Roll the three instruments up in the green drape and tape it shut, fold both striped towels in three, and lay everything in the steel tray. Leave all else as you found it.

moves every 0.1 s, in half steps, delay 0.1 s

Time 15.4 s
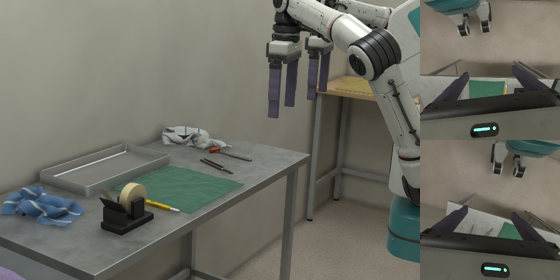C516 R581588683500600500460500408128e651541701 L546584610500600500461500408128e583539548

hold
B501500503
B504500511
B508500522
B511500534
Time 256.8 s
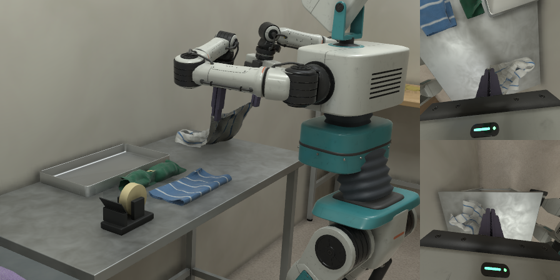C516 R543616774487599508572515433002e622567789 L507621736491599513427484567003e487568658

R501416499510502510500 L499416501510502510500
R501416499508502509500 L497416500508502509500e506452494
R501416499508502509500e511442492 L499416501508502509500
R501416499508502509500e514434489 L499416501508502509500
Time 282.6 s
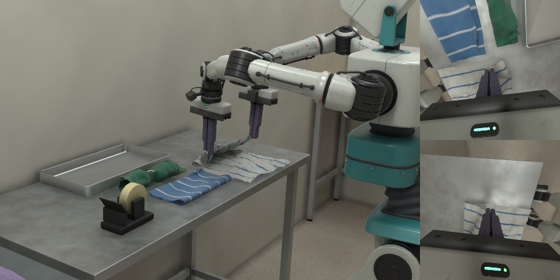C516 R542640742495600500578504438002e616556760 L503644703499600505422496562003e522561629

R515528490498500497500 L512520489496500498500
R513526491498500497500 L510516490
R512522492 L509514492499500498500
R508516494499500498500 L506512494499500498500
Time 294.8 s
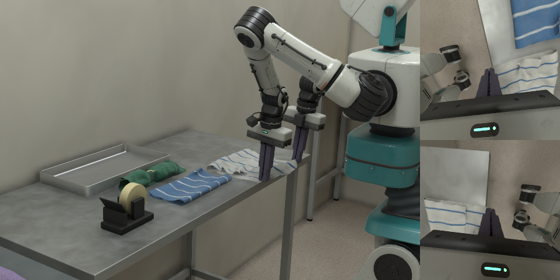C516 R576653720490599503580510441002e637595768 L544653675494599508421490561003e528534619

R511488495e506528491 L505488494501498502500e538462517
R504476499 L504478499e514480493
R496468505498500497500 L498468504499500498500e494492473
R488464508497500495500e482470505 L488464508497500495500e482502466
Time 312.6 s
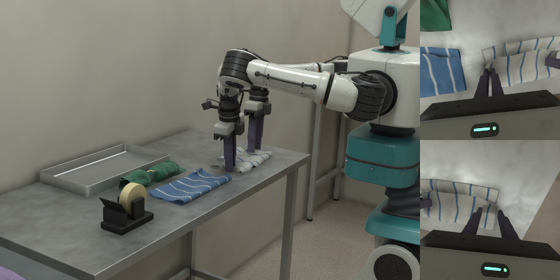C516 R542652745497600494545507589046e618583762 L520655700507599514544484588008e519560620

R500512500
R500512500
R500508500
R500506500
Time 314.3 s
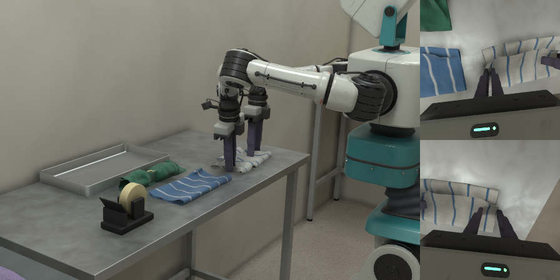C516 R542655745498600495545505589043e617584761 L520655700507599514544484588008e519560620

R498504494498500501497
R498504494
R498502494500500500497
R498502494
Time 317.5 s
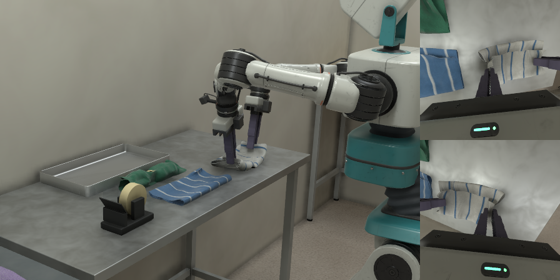C516 R539648739488596476543527586013e622585764 L521648702512596524543473586003e518559614

R501462487493504504500 L504462502508504494500
R503460486492504503500 L504460502508504497500
R503460486492504503500 L504460502506504498500
R504466488494504502505 L506464501505504497500
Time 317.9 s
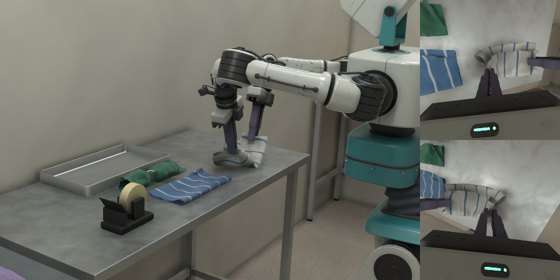C516 R539639736484594471545533583013e624583766 L522639703516594530544466583003e517558610

R503472491496504501500 L504472499
R502480492497502502500 L503480501503502498500
R501488494 L501488502
hold
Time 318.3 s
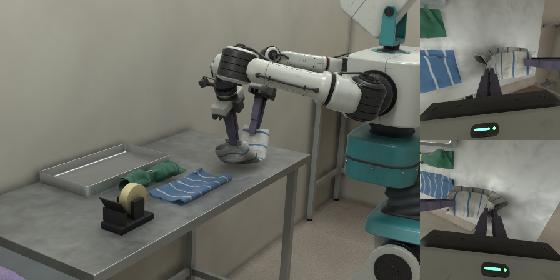C516 R540633733482593468546537581012e626581767 L523633703518593532546463581003e517556607

hold
hold
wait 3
R502488496501500502504 L501488494501502502504
R504474492502502503500 L502474492502502503500
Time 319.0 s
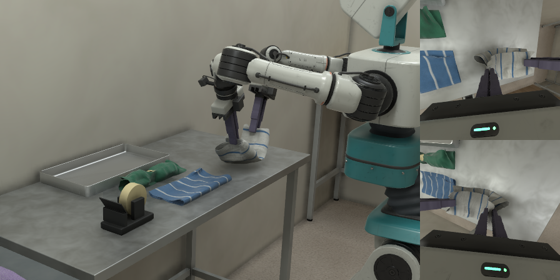C516 R540632733481593467546537580012e626581767 L523632703519593533546462581003e517556607

R507458488503502505500 L504458488503502505500e505470482
R507448486503502505500 L504450485502504506500
R508444483504504507500 L503444483503504508500
R508444483503504508500 L503444483504504507500
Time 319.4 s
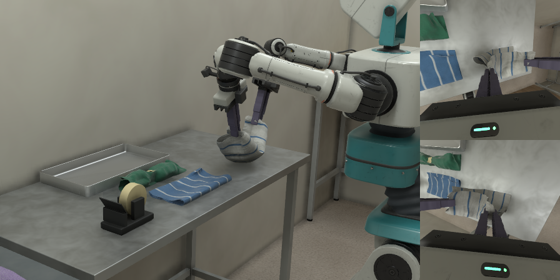C516 R541624731478593470546537581012e628578768 L523624700516593534549463579003e518551603

R509442484502504506500 L502442484503504505500
R507444486503504505500 L503444486503504505500
R507448488503504505500 L504448488503504505500
R507454488502502503500 L502454489503504505500
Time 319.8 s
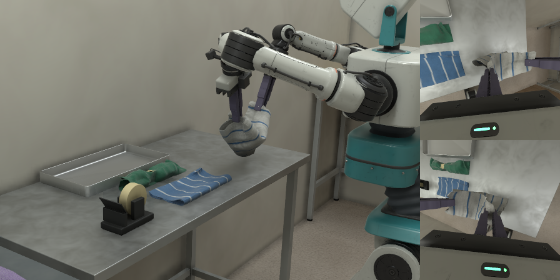C516 R543611727472592474547537580012e629572769 L524611697512592537553463576003e520545597

R506464491502502503500 L500464493
R504476492 L499476496501502502500
R502488499 L501488497
R500496500500500500500
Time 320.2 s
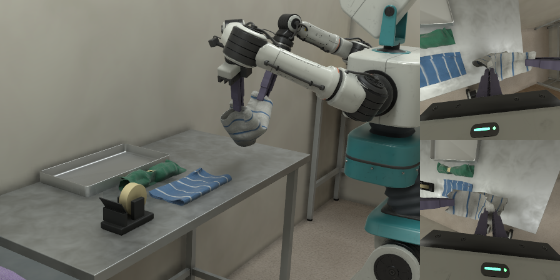C516 R544603725469592476547537580012e630569769 L524603695510592538555463574003e521543594

hold
hold
hold
hold
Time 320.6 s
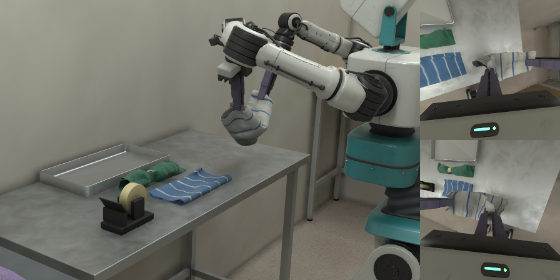C516 R544602725469592476547537580012e629568769 L524602695510592538556463574003e521542594

B501500501
B501500506
B501500514
B501500523
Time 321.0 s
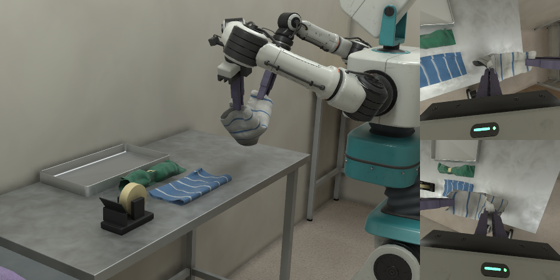C516 R544602725469592476547537580012e628568769 L524602694510592538555463575003e521542593

R499500498 B502500531
R499500498 B503500540
R499500498 L499500498 B503500547
B503500554
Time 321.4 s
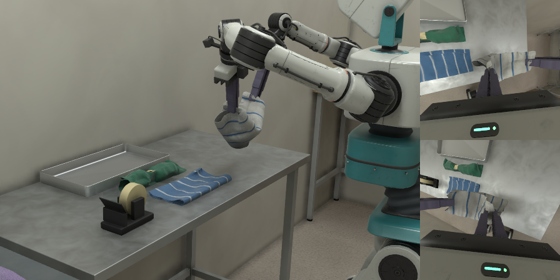C516 R535602716471592473539537584012e616568768 L519602684506592539548463580003e525542583

R499500498 B504500560
B504500566
B504501570
L499500498 B505501574
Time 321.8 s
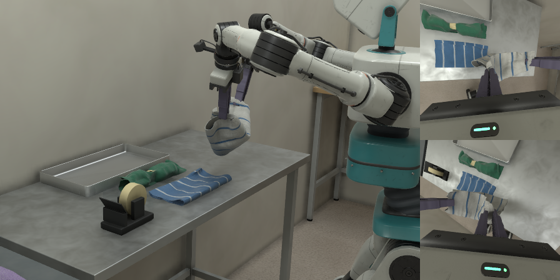C516 R522603697477592468523537590012e591568763 L511602662499592540533463587003e536542564

R501498498 B505500577
B505500579
B505500579
B505501579
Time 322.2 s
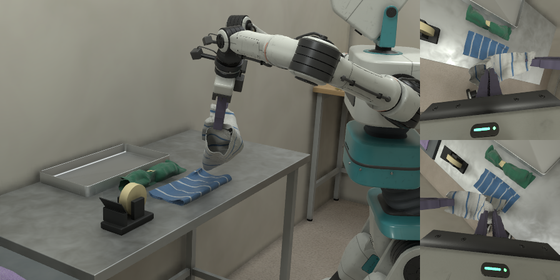C516 R510603669485592464501537593012e561568749 L508602633490592538511463592003e555543543

B505501579
B505500577
R500500500 B504500573
B504500569
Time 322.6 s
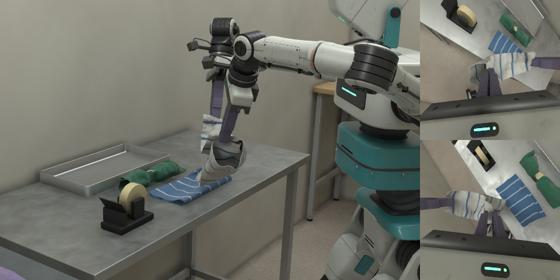C516 R505602638495592461478537590012e535568729 L512602602481592535488462592003e580543527

B504500565
B504500559
B503501553
R499500502 B503501546
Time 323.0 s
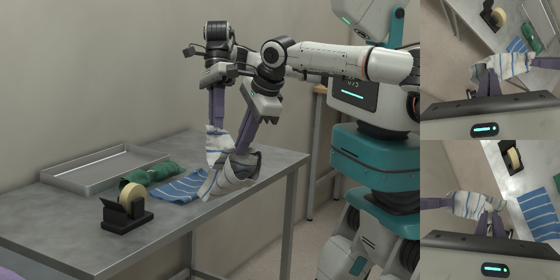C516 R507602612502592461460537584012e518568707 L520602579474592530470463588003e602543519

B503500538
L499500502 B502499530
L498500504 B501500521
R501498503 B501500513
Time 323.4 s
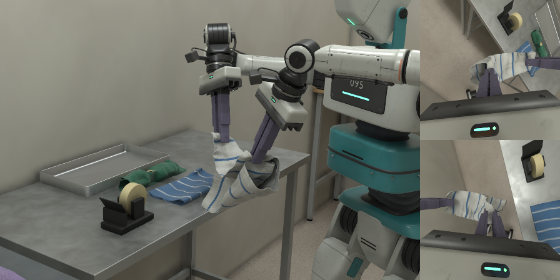C516 R510603598507592461451537579012e510568693 L527602566471592527460463584003e616543516

B502500505
R499500502 L497500501 B508500500
B521500499
B535500500
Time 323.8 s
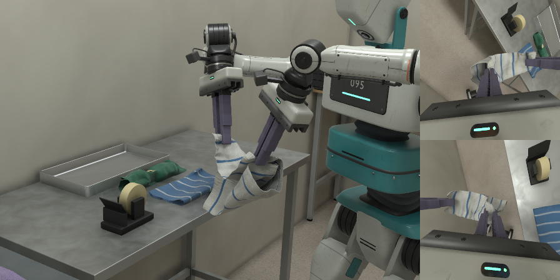C516 R510602594508592461448537577012e507568690 L528602563470592526458463583003e618542516

B546500501
B554500501
L500500500 B558500501
B559500501
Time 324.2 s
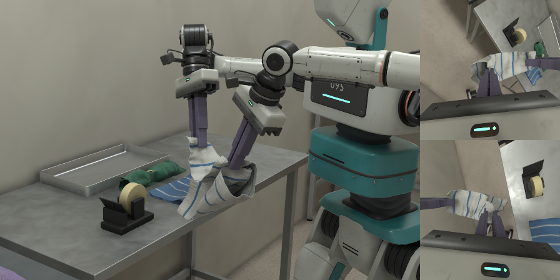C516 R494602584508592461448537577012e491568680 L512602553470592526457463582003e601542506

B556500500
R500500500 B549500500
B539500500
B527500501
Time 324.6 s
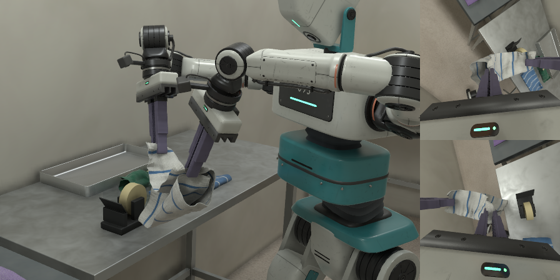C516 R474603573508592462448537577012e469568667 L492603541470592526457463582003e580542494

B513500500
B503500498
B499500491
B501500482
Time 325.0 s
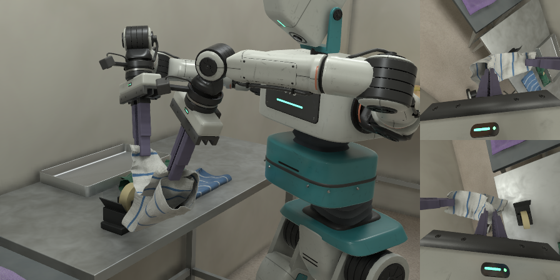C516 R465603568508592462448537577012e463568663 L483603537470592526457463582003e573542490

B503500473
B504500465
R499500502 L499500502 B505500457
B506500450
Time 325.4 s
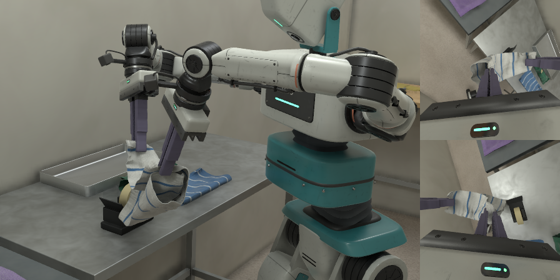C516 R462603575506592461453537580012e466568672 L478602543472592528463463585003e562542490

R499500502 L499500502 B507500443
R499500502 L499500502 B507500437
R499500502500502500500 B508499432
B508499428
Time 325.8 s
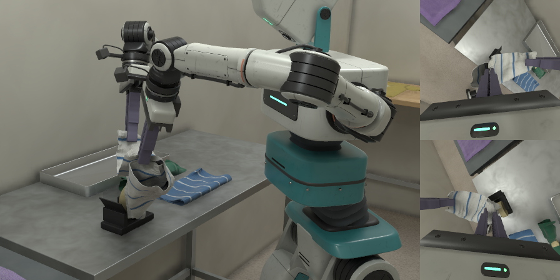C516 R454602597498592461469537588012e475568690 L464602562478592533479463590003e538542494

R500500502 B508500425
B508500423
B509499421
B509499420
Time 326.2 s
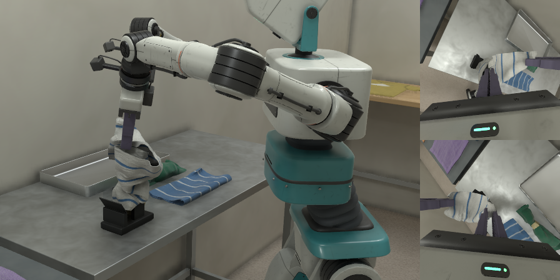C516 R450602626489592462491537592012e493568712 L452602589486592537501463593003e508542506

B509499421
B508499423
B508500425
B508500428
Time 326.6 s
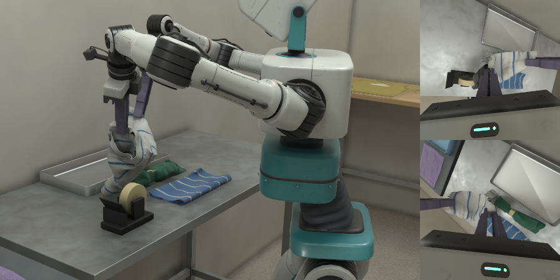C516 R453602656480592466514537592012e515568729 L446602621495592539523463590003e481542526

B508500433
B507499439
B506499445
B505500451
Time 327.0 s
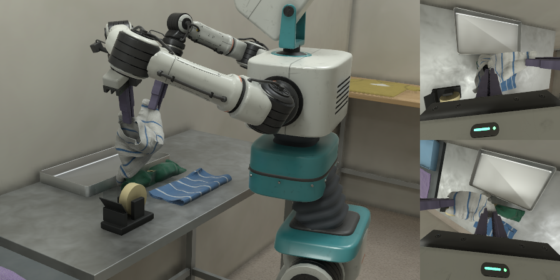C516 R460602678474592470531537587012e538568739 L447602645503592539540463584003e461542548

R499500498 B504500458
L499500498 B504500466
B503500475
R499500498 L499500498 B502500484
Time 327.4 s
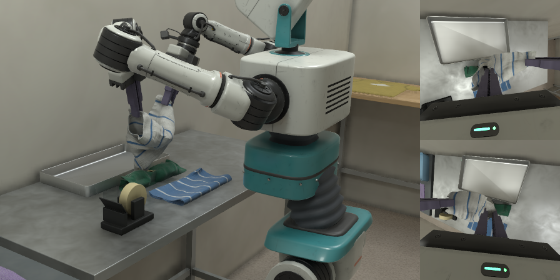C516 R470602695470592475544537582012e553568743 L451602664509592539552463577003e451542564

R498500497500498500500 B501500492
hold
L499500498
hold
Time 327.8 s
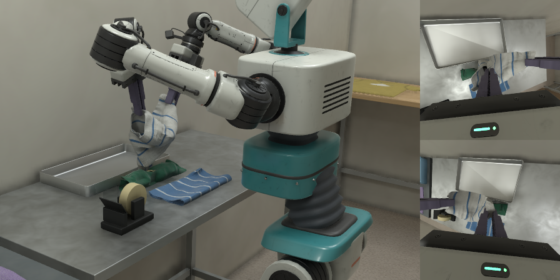C516 R471602698469592475546537580012e556568743 L452602668510592538555463575003e449542567

hold
hold
hold
R501486502502500503490 L499486498502500503490
R505470504506500508500 L498470497506500508500
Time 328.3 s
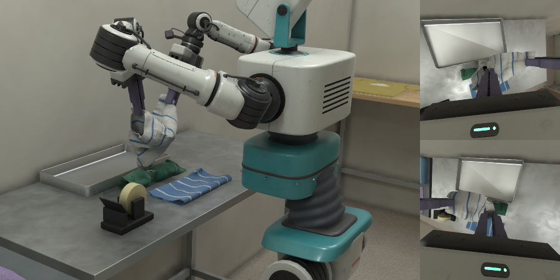C516 R471602698469592476546537581012e556569743 L452602668510592539555463575003e449542567

R509452506508500512500 L497452492508500512500
R510440508510500515500 L497440492510500515500
R507436507511500517495 L497436492511502517500
R507436507510502515495 L498436494510502515500
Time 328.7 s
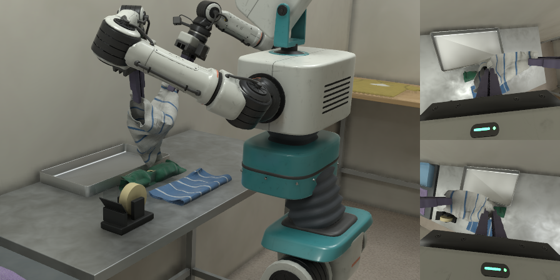C516 R473591700459589482542536583010e559565744 L451591666500589545559464572002e451539562

R506434506509502513495 L498436494509500513500
R507434503509500513500 L501434494507500514500
R507434503509500513500 L502434496507500514500e519472485
R507434503509500513500 L501434497509500513500
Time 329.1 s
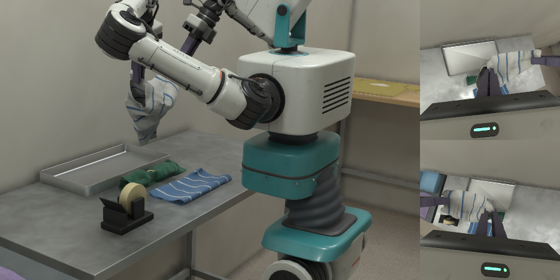C516 R474576701449586488539535585011e562558744 L451576665491586551563466570002e454534558

R506434501509500513500 L501434497509500513500
R503434501509500513500 L502434496509500513500
R504434499508500512500 L503434498508500512500
R507434500508500512500 L503434498508500512500
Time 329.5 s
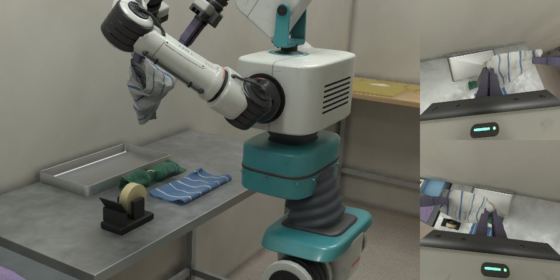C516 R476561701441580494536533587011e563552743 L451561664482581556566468567002e458529555

R507436500507500510500 L505434497507500510500
R506436498507500510500 L508434497507500510500
R506440498507500510500 L506442498506500508500e518478495
R505448497506500508500 L506448498506500508500
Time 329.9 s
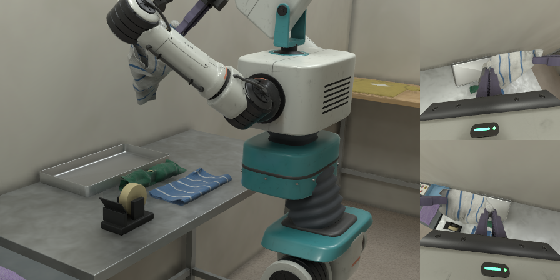C516 R477547701435576498533531589011e563545741 L453547664476576560569470566002e461525554

R505458497504500507500 L506458498504500507500
R503470498 L502470499503500505500
R502484499501500502500 L500486500
L500496500
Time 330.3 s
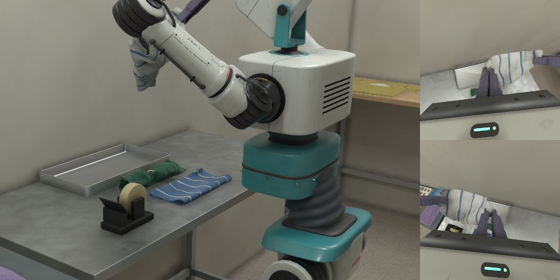C516 R478538700432573500532530590011e563541739 L454538663473573562570471565002e464522554

L500500500
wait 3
E500498
E500482
E500454
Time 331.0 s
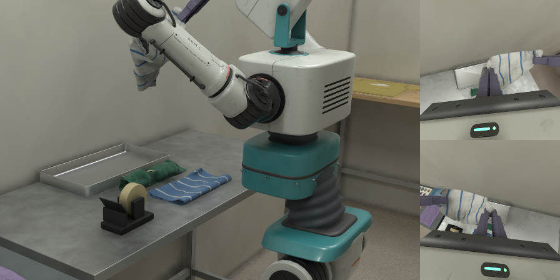C516 R478538700432573500532530590011e563540739 L454538663473573562570471565002e464522554

E500426
E500414
E500424
E500452
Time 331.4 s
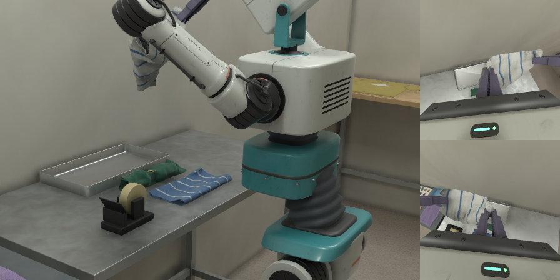C516 R478538700432573500532530590011e563541739 L454538663473573562570471565002e464522554

hold
hold
hold
hold
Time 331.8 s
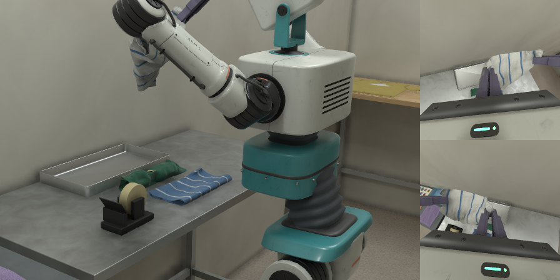C516 R478538700432573500532530590011e563541739 L454538663473573562570471565002e464522554

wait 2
B500500501
B500500505
B499500511
B498500519
R500500500 B498500528
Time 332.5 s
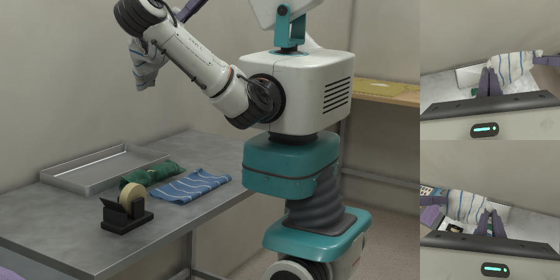C516 R477538699432573499530530591011e561541739 L453539661472573562569471566002e465522552

R499500498 B497500535
L499500498 B496500542
B496500548
L501500497 B496500554
